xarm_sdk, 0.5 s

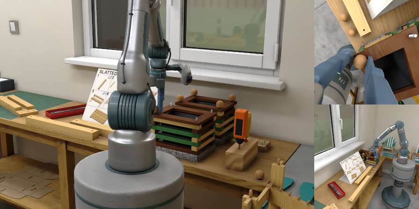R 462 16 183, -1 0 -100, 46 -89 0, 43. Base. Camera -1107 -351 647, 94 22 -27, 23 -97 0
arm.set_servo_cartesian([462.3, 16.5, 183.4, -179.9, 0.5, 27.3])
arm.set_gripper_position(411)
base.move(0.0, 0.0, 0.0)

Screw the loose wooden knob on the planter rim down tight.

arm.set_servo_cartesian([471.5, 20.7, 183.5, -179.4, 0.2, 58.6])
base.move(-0.1, -0.1, 0.0)
